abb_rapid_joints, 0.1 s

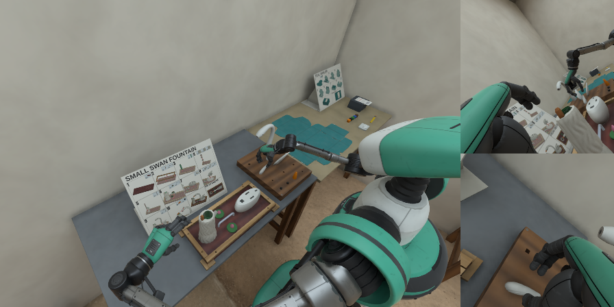R joints 35 35 -38 105 23 -79 42, 537 -165 74, 0 1 -100, 100 -3 0, 33, tips 15 22 125, 24 71 125, 7 71 126, -10 40 66, -22 39 60. L joints 36 65 -36 54 160 -94 -103, 454 399 159, 20 -74 -64, -17 62 -77, 83, tips 15 2 125, 24 -96 126, 7 -96 125, -10 -41 66, -22 -39 59. Torso joints 312. Base. Camera 81 560 889, 52 -53 -67, -69 -72 4
T_ROB_R: MoveAbsJ [34.9,35.1,-37.8,105.2,23.2,-78.9,41.8], vmax, fine, tool0;
T_ROB_R: g_MoveTo 33.3;
T_ROB_R: Set_thumb [14.6,22.4,124.6];
T_ROB_R: Set_index [23.8,70.8,125.4];
T_ROB_R: Set_middle [6.8,70.7,125.7];
T_ROB_R: Set_ring [-10.0,39.9,65.9];
T_ROB_R: Set_little [-21.6,38.8,59.8];
T_ROB_L: MoveAbsJ [35.7,64.8,-36.3,54.0,159.7,-93.8,-103.1], vmax, fine, tool0;
T_ROB_L: g_MoveTo 82.8;
T_ROB_L: Set_thumb [14.7,2.2,124.5];
T_ROB_L: Set_index [23.7,-95.5,125.8];
T_ROB_L: Set_middle [6.6,-95.6,125.4];
T_ROB_L: Set_ring [-9.7,-40.7,66.1];
T_ROB_L: Set_little [-21.6,-38.8,59.0];
Set_torso [311.8];
Set_base [0.0,0.0,0.0];

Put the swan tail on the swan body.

T_ROB_R: MoveAbsJ [33.4,34.8,-38.5,104.0,21.3,-76.8,42.5], vmax, fine, tool0;
T_ROB_R: g_MoveTo 33.5;
T_ROB_R: Set_thumb [14.8,22.3,124.6];
T_ROB_R: Set_index [23.8,70.6,125.4];
T_ROB_R: Set_middle [6.8,70.8,125.6];
T_ROB_R: Set_little [-21.4,38.8,59.9];
T_ROB_L: MoveAbsJ [35.6,64.9,-36.2,54.0,159.7,-93.8,-103.1], vmax, fine, tool0;
T_ROB_L: g_MoveTo 82.9;
T_ROB_L: Set_thumb [14.8,2.1,124.5];
T_ROB_L: Set_index [23.6,-95.4,125.9];
T_ROB_L: Set_middle [6.5,-96.0,125.3];
T_ROB_L: Set_ring [-9.7,-40.7,65.7];
T_ROB_L: Set_little [-21.4,-38.8,59.0];
Set_base [-0.1,0.0,0.0];
